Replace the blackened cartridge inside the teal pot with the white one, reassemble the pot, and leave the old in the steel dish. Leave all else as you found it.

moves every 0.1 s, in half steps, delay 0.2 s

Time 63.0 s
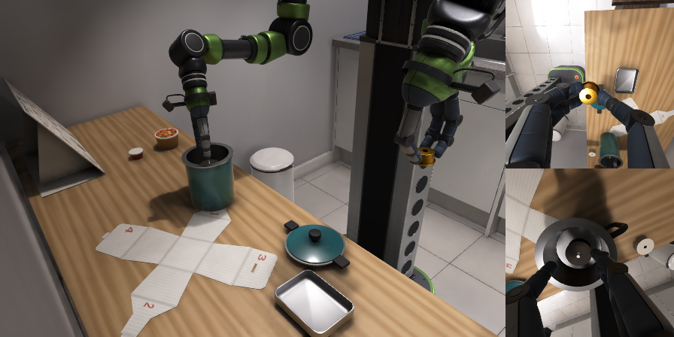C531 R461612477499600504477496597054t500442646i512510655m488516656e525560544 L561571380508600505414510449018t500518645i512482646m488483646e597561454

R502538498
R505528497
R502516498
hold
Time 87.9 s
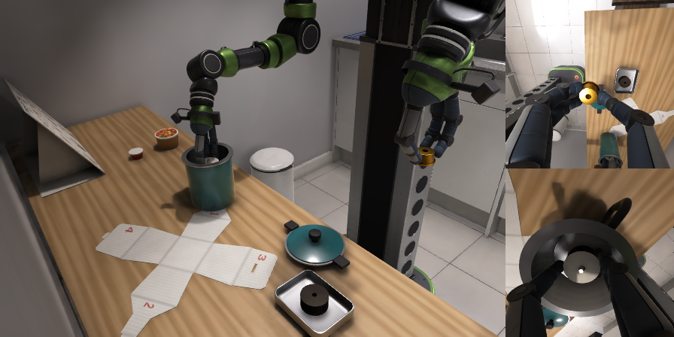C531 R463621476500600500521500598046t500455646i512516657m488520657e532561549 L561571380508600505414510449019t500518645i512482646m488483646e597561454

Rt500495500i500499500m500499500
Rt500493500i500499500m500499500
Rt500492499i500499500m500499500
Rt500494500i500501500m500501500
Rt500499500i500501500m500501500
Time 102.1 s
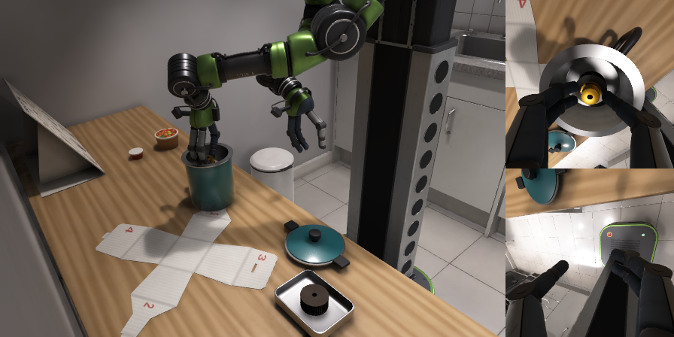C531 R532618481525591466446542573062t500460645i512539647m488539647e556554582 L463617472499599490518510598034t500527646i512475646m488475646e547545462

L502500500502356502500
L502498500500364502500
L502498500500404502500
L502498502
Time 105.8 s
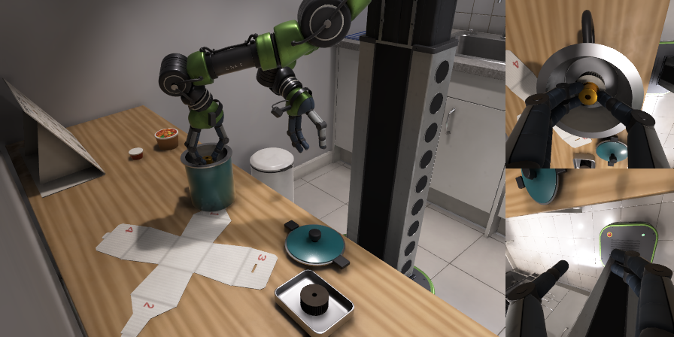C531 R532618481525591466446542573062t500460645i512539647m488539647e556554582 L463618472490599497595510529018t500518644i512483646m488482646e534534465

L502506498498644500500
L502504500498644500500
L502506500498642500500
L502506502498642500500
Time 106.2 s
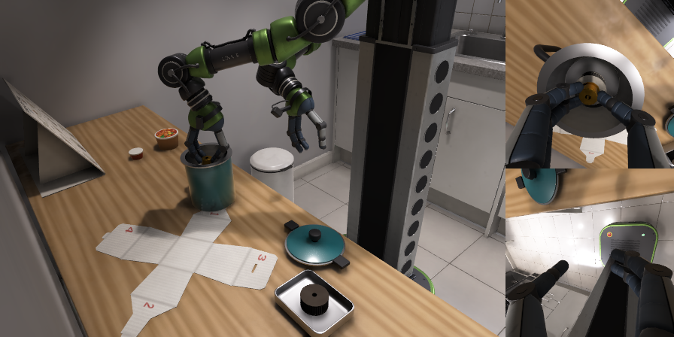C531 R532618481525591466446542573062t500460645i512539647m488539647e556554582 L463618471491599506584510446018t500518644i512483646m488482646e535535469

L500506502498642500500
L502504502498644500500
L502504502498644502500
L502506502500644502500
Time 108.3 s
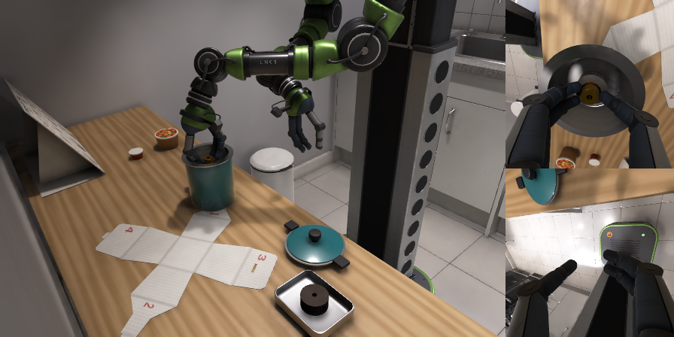C531 R532618481525591466446542573035t500474645i512526647m488526646e556554582 L463617472507599508437510423028t500523645i512478646m488478646e556550469

Rt500496501i500502501m500502501 L502498498498356500500t500501500i500498500m500498500
L502498500498356500500t500501500
L504498501500356500500t500502500i500498500
L504496499500356500500
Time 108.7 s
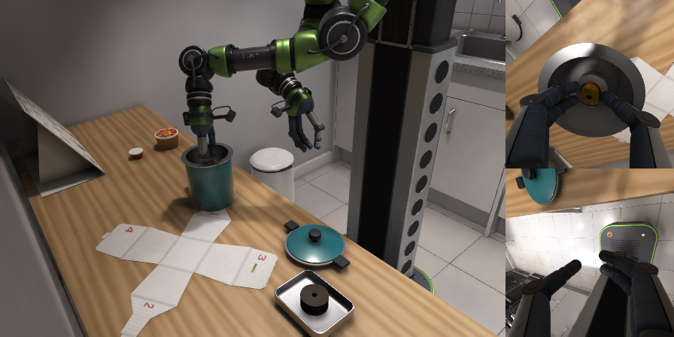C531 R532618481525591466446542573031t500476645i512524647m488524646e556554582 L463618472498599510520510403031t500525645i512476646m488476646e545543471

L504496499500356500500
L504498499500354498500
L504498501500354498500
L504498499500356498500
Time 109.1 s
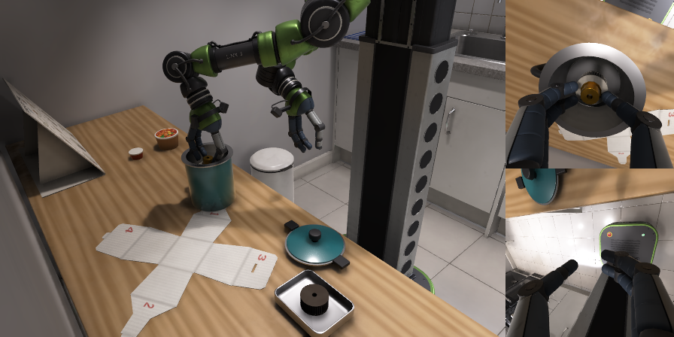C531 R532618481525591466446542573034t500474645i512525647m488525647e556554582 L463617472491599505588510454034t500526645i512475646m488475646e535535469

L504498501500356500500
L504498501500356500500
L504498501502356500500
L502498500502356500500
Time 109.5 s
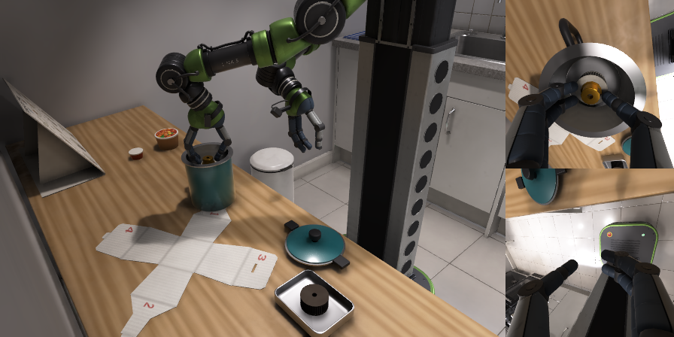C531 R532618481525591466446542573034t500474645i512525647m488525647e556554582 L463617472491599495592510539034t500526645i512475646m488475646e535535465

L502498500502354500500
L502498500502354500500
L504498501502356500500
L502498500502356500500
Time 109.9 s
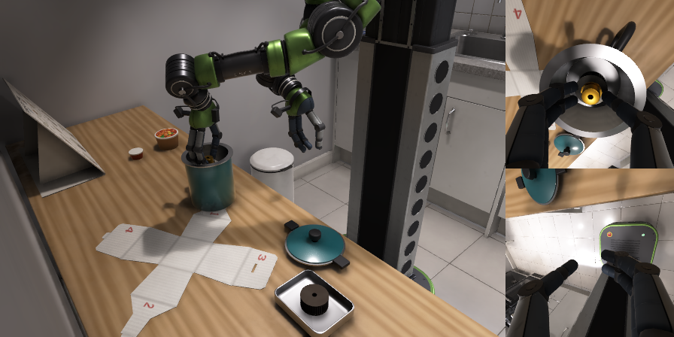C531 R532618481525591466446542573034t500474645i512525647m488525647e556554582 L463617472498599490528510596034t500526645i512475646m488475646e544543462

L502498500502356500500
L502500500500356502500
L502500500500364502500
L502498502502404502500
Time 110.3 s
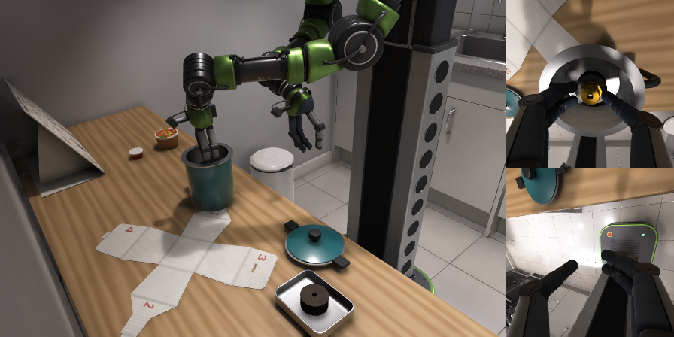C531 R532618481525591466446542573034t500474645i512525647m488525647e556554582 L463617472507599492444510582034t500526645i512475646m488475646e555550462

hold
L502498500500486502500
hold
hold
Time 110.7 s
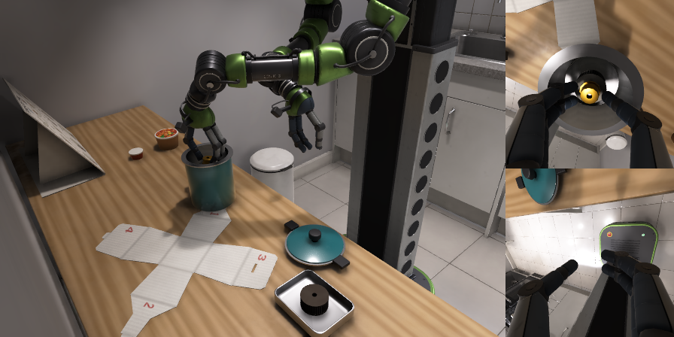C531 R532618481525591466446542573034t500474645i512525647m488525647e556554582 L463617472508600496415509552034t500526645i512475646m488475646e559552464

Lt500497500i500503500m500504500
Lt500490500i500510500
Lm500504500
Lt500496500i500504500m500504500
Lt500503500m500504500
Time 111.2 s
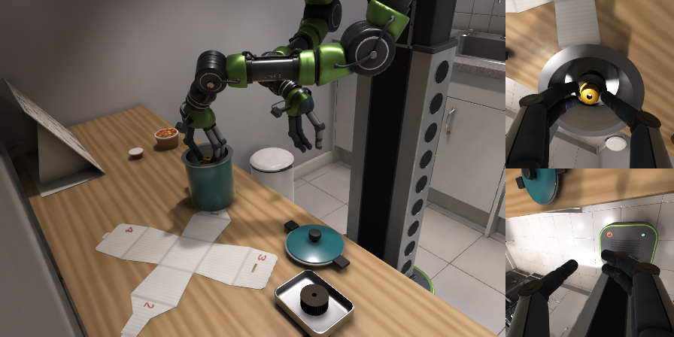C531 R532618481525591466446542573034t500474645i512525647m488525647e556554582 L463617472508600495415509552025t500521645i512480646m488478646e559552464

Li500499500m500504500
Lt500496499i500502499m500501499
Lt500490497i500506498m500504498
Lt500486496i500510497m500508497
Lt500491497i500507498m500506498
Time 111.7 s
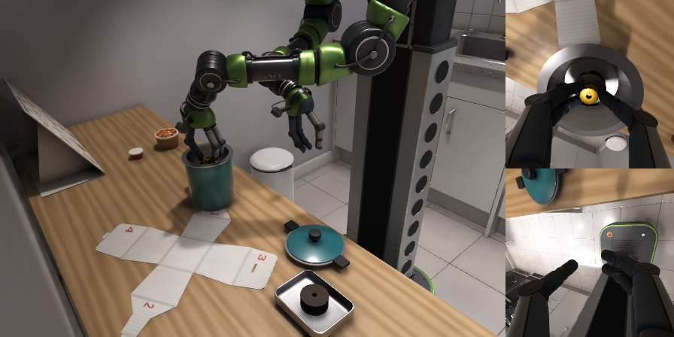C531 R532618481525591466446542573034t500474645i512525647m488525647e556554582 L463617472508600495415509552022t500520645i512482646m488481646e559552464

hold
L502498500i500507498m500507498
hold
Lt500492497i500508498
L502498500500502500500
L502502500500516500500t500491497
L502506500500536500500
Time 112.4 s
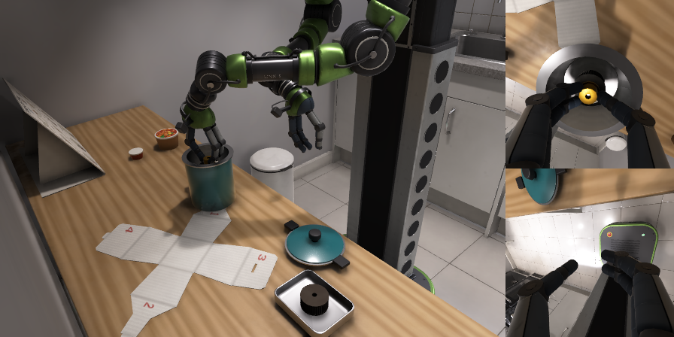C531 R532618481525591466446542573034t500474645i512525647m488525647e556554582 L463617472508600495415510552019t500518645i512482646m488481646e559552464

L504506501500574500500i500509497m500508498
L504506501500608500500t500490497i500510497
L504506501500632500500t500489496m500509497
L504506501500640500500
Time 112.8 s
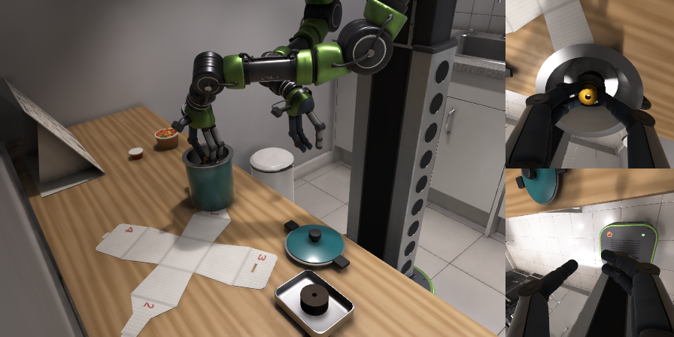C531 R532618481525591466446542573034t500474645i512525647m488525647e556554582 L463618472506599492440510579019t500518645i512483646m488482646e556550463

L504506499500642500500
L504504499500642500500
L505504497500642498500
L506504499500642498500
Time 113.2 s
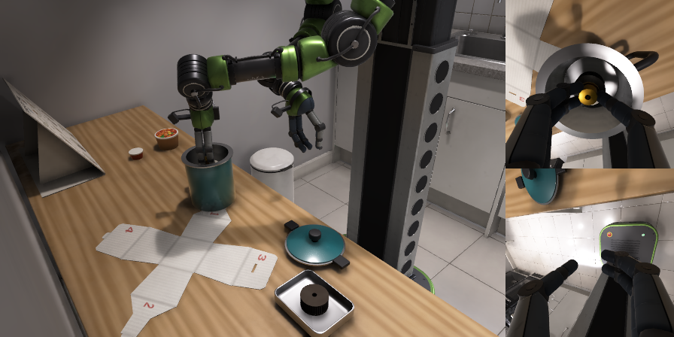C531 R532618481525591466446542573034t500474645i512525647m488525647e556554582 L463618472497599490520511597018t500518644i512483646m488482646e546544462

L504504499500642498500
L504504499500642498500
L504504499498642498500
L504504499498642498500
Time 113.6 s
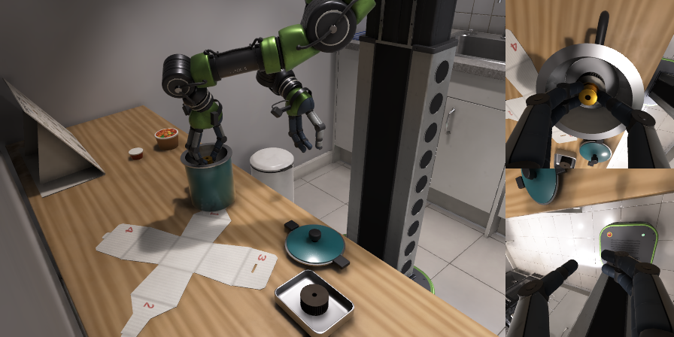C531 R532618481525591466446542573034t500474645i512525647m488525647e556554582 L463618472490599496587511548018t500518644i512483646m488482646e536536464

L502504498498644498500
L502504498498644498500
L502504500498644500500
L502504500498642500500
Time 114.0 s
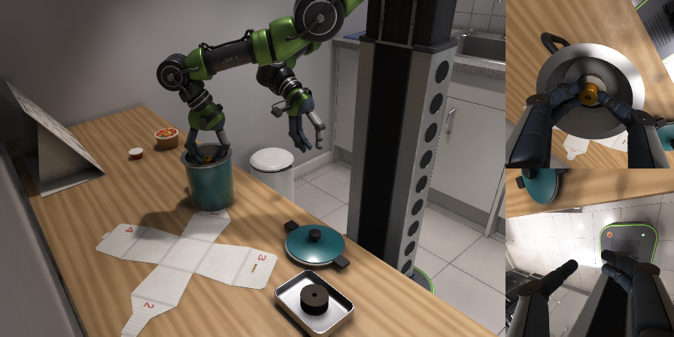C531 R532618481525591466446542573034t500474645i512525647m488525647e556554582 L463618472491599504593510465018t500518644i512483646m488482645e533533468

L500504502498642502500
L500504502498642502500
L499504504500644502500
L502504502500644500500
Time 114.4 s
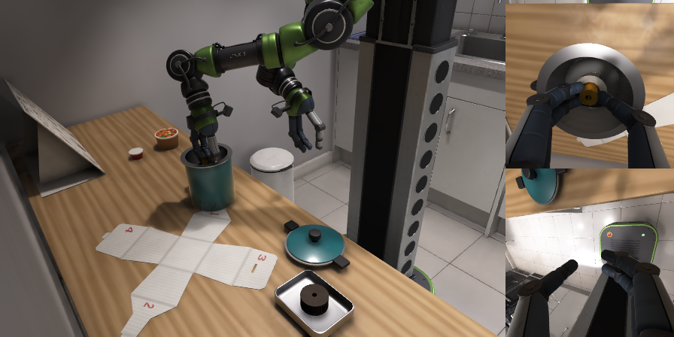C531 R532618481525591466446542573034t500474645i512525647m488525647e556554582 L463618471497599510535510407018t500518644i512483646m488483645e542540471

L501506504500644502500
L501506504498642502500
L501504504500642502500
L502504502500634502500
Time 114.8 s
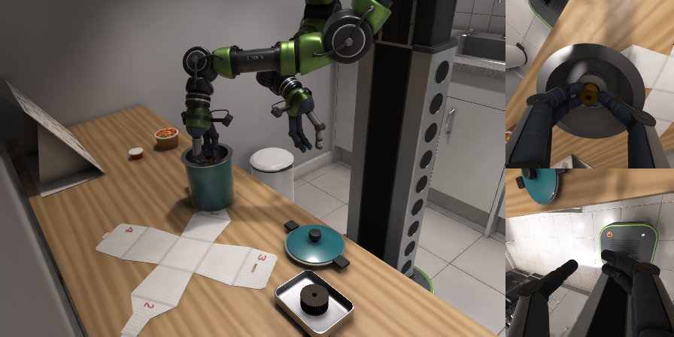C531 R532618481525591466446542573034t500474645i512525647m488525647e556554582 L463618472506599509451511413018t500518644i512483646m488483645e553548470

L502504502499594504500
L502504500499548504500
Lt500489497i500510496m500507498
hold
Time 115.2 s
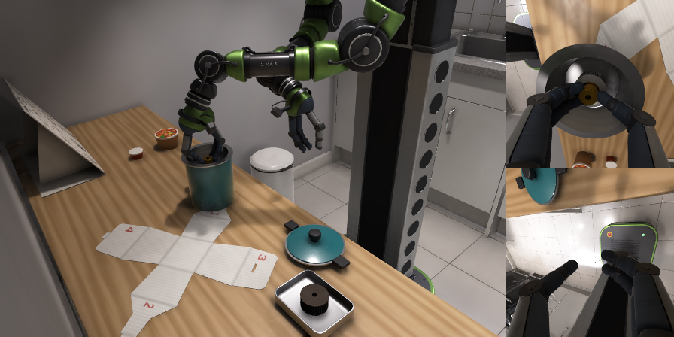C531 R532618481525591466446542573034t500474645i512525647m488525647e556554582 L463618472509600503410510457018t500518644i512483646m488482646e559551467

hold
L504500501t500492497i500508497m500506498
L504496501t500497499i500503499m500502499
Lt500501500i500499500m500499500
L504496501500492500500t500502500i500498500m500498500
L506498501500452500500t500503500i500497500m500497500
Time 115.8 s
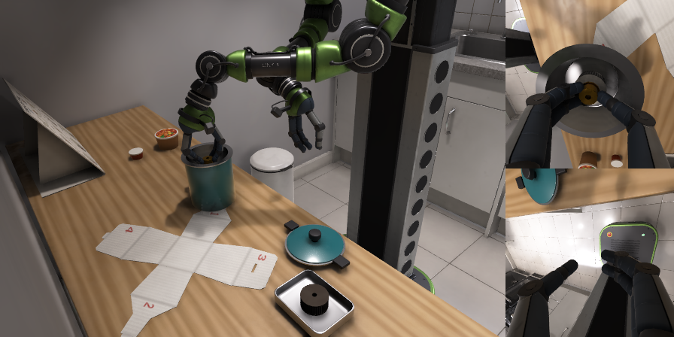C531 R532618481525591466446542573034t500474645i512525647m488525647e556554582 L463618472509600504410510459020t500519645i512483646m488482646e559552467

L506498501502404500500t500504500i500496500m500496500
L504498501500370500500m500497500
L502498498500358500500t500502500
L500498498498356500500
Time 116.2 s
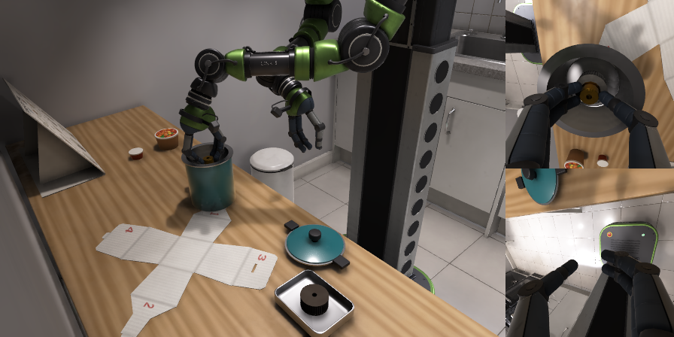C531 R532618481525591466446542573034t500474645i512525647m488525647e556554582 L463618472507599507429510430027t500523645i512479646m488478646e556550469

L502498498500356500500i500498500
L502498498500356500500t500501500i500498500m500499500
L504498499500356500500i500498500
L504498499500356498500m500498500
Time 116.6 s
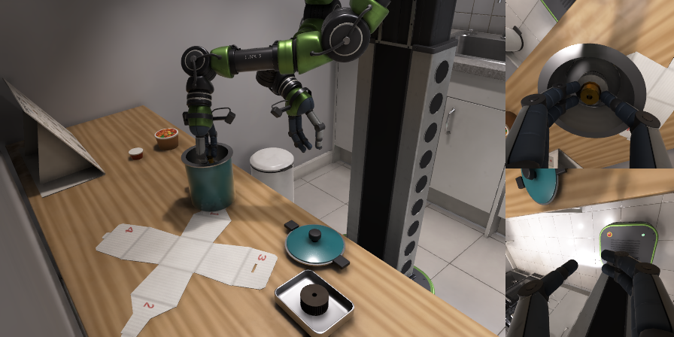C531 R532618481525591466446542573034t500474645i512525647m488525647e556554582 L463618472499599511509511401030t500524645i512477646m488477646e545543471

L504496499500356498500t500501500i500499500
L504496501500356498500
L504498501500356498500
L504498501500354498500
